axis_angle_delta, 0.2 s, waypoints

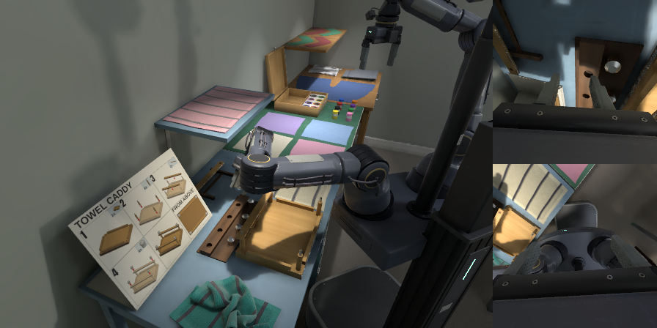R 309 -5 517, 0 0 -100, 0 -100 0, 110. L 370 489 78, 0 41 -91, -76 -59 -27, 46. Base. Camera -512 814 794, 78 -32 -54, -38 -93 0

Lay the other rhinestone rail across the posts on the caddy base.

right position: -0.1 0.0 0.0; rotation: 0.81 -0.59 -0.03 0.1
left position: 0.8 0.4 -0.9; rotation: 0.48 -0.64 -0.60 0.4
base: 0.0 0.0 0.0
